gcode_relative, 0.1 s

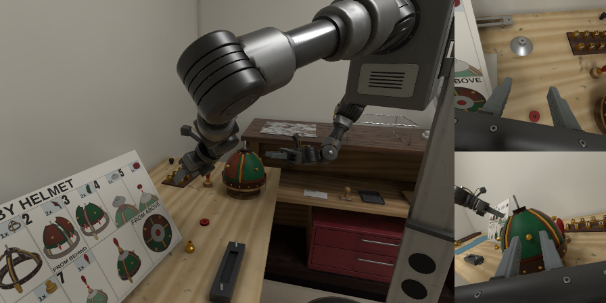R 454 -40 137, 47 87 15, 88 -45 -13, 29. L 494 401 181, 68 -2 -73, -2 -100 1, 55. Base. Camera -79 914 524, 59 -74 -33, -78 -63 1

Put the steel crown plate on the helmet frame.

T1 G91 G1 X-0.1 Y-6.7 Z2.0 A-2.6 B2.2 C-2.2 S28.6
T2 G91 G1 X15.7 Y0.0 Z-4.3 A0.0 B-0.1 C4.2 S54.6
